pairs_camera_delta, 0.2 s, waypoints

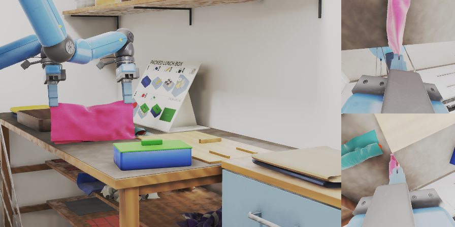R -151 -46 1957, 8 99 -10, 30 -12 -95, 2. L -396 -34 1876, 8 99 -9, 31 -11 -94, 2. Base. Camera 344, -1 -99 -13

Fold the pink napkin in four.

R: position x=-4 y=+11 z=+12 rotation rx=+1.5 ry=-0.1 rz=+0.5 grip=-2 | L: position x=-4 y=+11 z=+12 rotation rx=+1.5 ry=-0.1 rz=+0.5 grip=-2 | base forward=+0 left=+0 turn_left=+0.0
